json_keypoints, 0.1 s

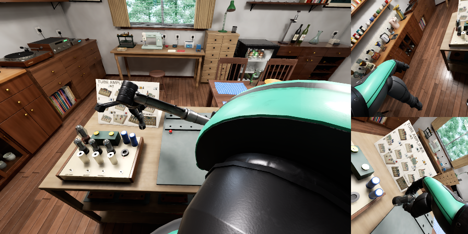R 483 -321 247, -9 -18 -98, 86 -51 1, 21, tips 15 28 124, 23 63 125, 7 65 125, -10 43 56, -22 42 51. L 311 413 494, 0 0 -100, -100 0 0, 96, tips 15 12 123, 21 -106 124, 4 -106 125, -13 -107 122, -28 -104 102. Base. Head -50 40. Camera 64 -65 660, 47 -58 -66, -77 -64 2
{"right": {"points": [494.6, -300.1, 364.8, 466.0, -311.0, 247.0, 500.9, -331.9, 247.5], "thumb": [15.0, 28.3, 123.9], "index": [23.1, 63.4, 124.9], "middle": [6.8, 64.6, 125.2], "ring": [-9.9, 43.2, 55.8], "little": [-21.8, 41.8, 51.1]}, "left": {"points": [310.7, 413.2, 614.0, 252.8, 413.4, 493.9, 368.8, 413.2, 494.0], "thumb": [15.1, 12.0, 123.1], "index": [21.1, -105.7, 124.2], "middle": [4.0, -106.2, 125.3], "ring": [-12.5, -106.9, 121.5], "little": [-28.1, -104.4, 102.2]}, "base": [0.0, 0.0, 0.000], "head": [-0.876, 0.706]}

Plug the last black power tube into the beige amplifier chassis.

{"right": {"points": [506.2, -247.4, 359.2, 481.7, -260.1, 241.7, 503.1, -275.0, 241.7], "thumb": [18.2, 62.2, 109.1], "index": [20.7, 46.5, 118.2], "middle": [5.3, 46.6, 116.7], "ring": [-10.0, 43.5, 55.5], "little": [-21.2, 41.1, 51.3]}, "left": {"points": [310.9, 413.7, 613.8, 252.9, 413.8, 493.8, 368.9, 413.6, 493.8]}, "base": [-0.1, -0.1, 0.000]}
